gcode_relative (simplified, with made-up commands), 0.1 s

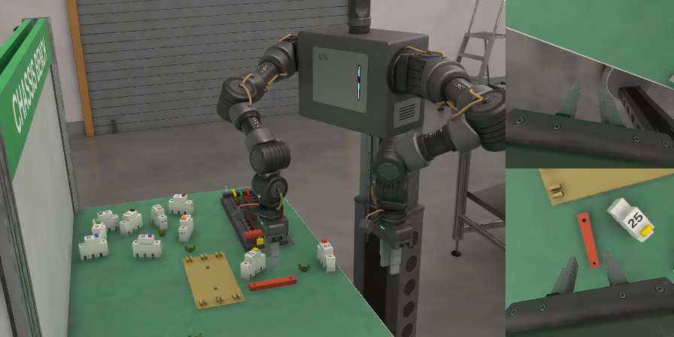R 475 84 91, 0 0 -100, -41 -91 0, 42. L 351 382 142, 0 0 -100, -30 -95 0, 31. Base. Camera 1395 1198 895, -57 -74 -35, -78 63 -4

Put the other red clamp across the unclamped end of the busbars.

T1 G91 G1 X0.3 Y0.0 Z-18.2
